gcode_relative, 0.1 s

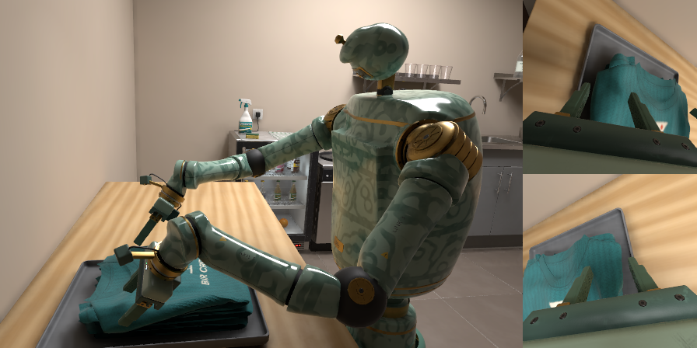R 659 -123 95, 57 22 -79, 2 -97 -26, 60. L 648 179 92, 56 -30 -77, 2 -93 37, 64. Base. Camera 538 872 523, -19 -95 -24, -98 18 5

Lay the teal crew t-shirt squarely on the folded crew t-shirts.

T1 G91 G1 X1.2 Y0.5 Z-4.3 A-0.1 B0.2 C0.0 S60.1
T2 G91 G1 X1.0 Y0.0 Z-5.9 A-1.4 B-0.1 C-0.2 S64.5
